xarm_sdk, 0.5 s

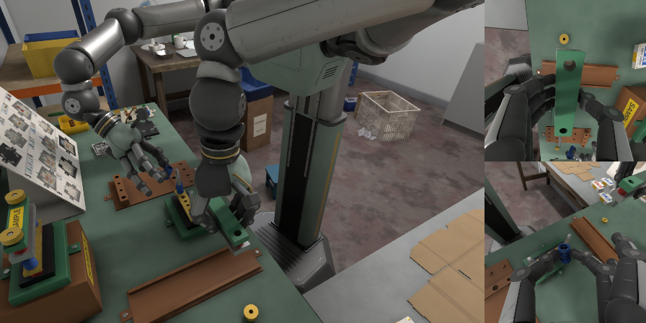R 521 22 178, -42 65 -63, 70 68 22, 13, tips 0 -17 145, 23 78 145, 0 14 146, -23 77 145. L 529 268 203, 0 1 -100, 98 -21 -1, 25, tips 0 22 145, 23 -21 146, 0 -21 146, -23 -21 145. Base. Camera 750 564 600, -54 -61 -58, -75 66 0
right.set_servo_cartesian([520.8, 22.1, 177.5, 160.7, -47.8, 148.5])
right.set_gripper_position(91)
right.move_thumb(0.0, -16.9, 144.7)
right.move_index(23.0, 78.0, 144.8)
right.move_middle(0.0, 14.2, 145.9)
right.move_ring(-23.0, 77.3, 144.8)
left.set_servo_cartesian([529.1, 268.3, 202.9, -179.7, -0.4, 77.8])
left.set_gripper_position(171)
left.move_thumb(0.0, 22.2, 144.6)
left.move_index(23.0, -21.1, 145.6)
left.move_middle(0.0, -20.9, 146.0)
left.move_ring(-23.0, -20.6, 145.3)
base.move(0.0, 0.0, 0.0)

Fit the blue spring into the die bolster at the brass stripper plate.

right.set_servo_cartesian([499.0, 71.4, 178.6, 194.7, -74.7, 112.1])
right.set_gripper_position(0)
right.move_thumb(0.0, -14.9, 143.7)
right.move_index(23.0, 82.0, 142.8)
right.move_middle(0.0, 10.4, 145.1)
right.move_ring(-23.0, 82.4, 142.7)
left.set_servo_cartesian([528.8, 268.6, 205.5, -179.7, -0.5, 77.8])
left.set_gripper_position(72)
left.move_thumb(0.0, -13.7, 124.7)
left.move_index(23.0, 0.0, 137.5)
left.move_middle(0.0, 0.5, 137.4)
left.move_ring(-23.0, 2.2, 134.8)
base.move(-0.1, 0.0, 0.0)
